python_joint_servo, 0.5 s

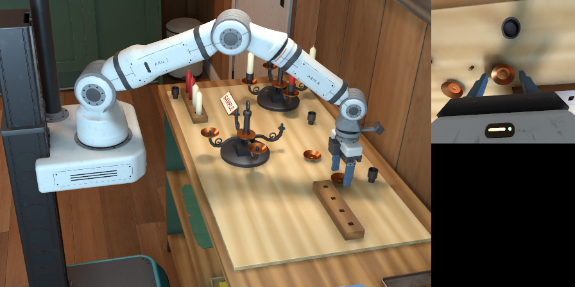R joints 20 58 67 0 56 -21, 702 -238 36, 0 0 -100, 1 -100 0, 70. Torso joints 489. Base. Camera -6 -1535 998, 22 83 -52, 97 -24 3
arm.servo_j([0.356, 1.011, 1.163, 0.002, 0.969, -0.363])
arm.gripper.move(0.070)
torso.move(0.489)
base.move(0.000, 0.000, 0.000)

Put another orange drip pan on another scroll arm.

arm.servo_j([0.356, 1.026, 1.162, 0.003, 0.957, -0.363])
arm.gripper.move(0.046)
